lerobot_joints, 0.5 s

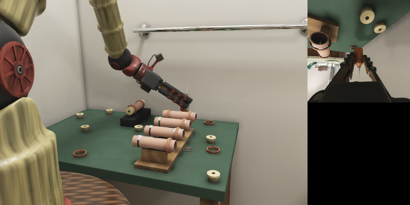R joints 8 39 24 76 -73 55 -50, 710 -321 90, 7 -81 -58, 100 9 0, 30. Torso joints 153. Camera -233 -183 336, 97 -3 -26, -4 -100 -2
{"j1.pos": 8.4, "j2.pos": 39.1, "j3.pos": 24.2, "j4.pos": 75.9, "j5.pos": -73.5, "j6.pos": 55.4, "j7.pos": -50.0, "grip.pos": 23, "t1.pos": 153.4}

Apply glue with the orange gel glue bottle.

{"j1.pos": 7.6, "j2.pos": 45.8, "j3.pos": 25.3, "j4.pos": 73.4, "j5.pos": -84.1, "j6.pos": 59.0, "j7.pos": -40.3, "grip.pos": 21, "t1.pos": 152.4}
